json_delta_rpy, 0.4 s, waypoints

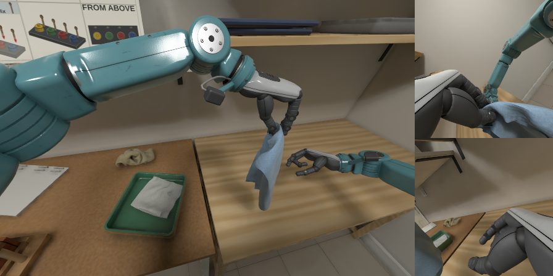R 434 -395 155, -15 92 -37, 99 16 0, 16, tips 15 24 125, 16 68 125, 6 44 74. L 393 -228 378, -9 -33 -94, 24 91 -34, 0, tips 16 -38 126, 21 -53 126, 5 -49 126. Base. Head -12 38. Camera 178 -18 551, 77 -16 -62, -21 -98 0

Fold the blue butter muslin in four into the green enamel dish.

{"right": {"position": {"x": -2.0, "y": 0.4, "z": 0.0}, "rotation": {"roll": -0.4, "pitch": 0.3, "yaw": 0.3}, "grip": 0.18, "thumb": {"thumb_x": 0.0, "thumb_y": -2.0, "thumb_z": 0.0}, "index": {"index_x": -0.1, "index_y": 3.2, "index_z": 0.0}, "middle": {"middle_x": -0.1, "middle_y": 0.0, "middle_z": 0.2}}, "left": {"position": {"x": 0.0, "y": 0.2, "z": -0.3}, "rotation": {"roll": -0.5, "pitch": 0.2, "yaw": 0.5}, "thumb": {"thumb_x": 3.0, "thumb_y": -35.1, "thumb_z": -16.7}, "index": {"index_x": -2.2, "index_y": 22.9, "index_z": -11.1}, "middle": {"middle_x": 0.1, "middle_y": 12.5, "middle_z": -7.3}}, "base": {"forward": 0.0, "left": -0.7, "turn_left": 0.0}, "head": {"pan": -0.2, "tilt": 0.0}}
